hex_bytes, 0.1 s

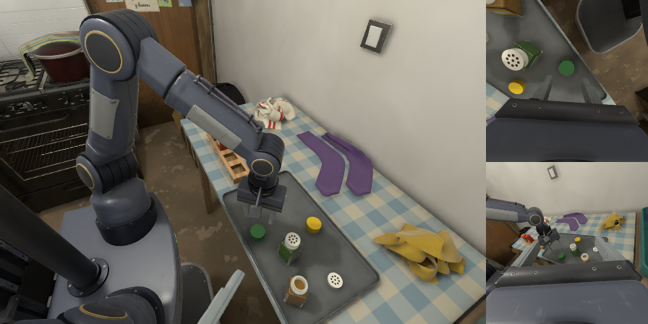R 41 287 50, 47 28 84, 81 24 -53, 110. L 48 522 326, 0 100 0, -95 0 32, 57. Base. Camera 1453, 1 70 71, 100 -1 0

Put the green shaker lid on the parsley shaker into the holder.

8008008008008008000008048009018008008007C6800800800
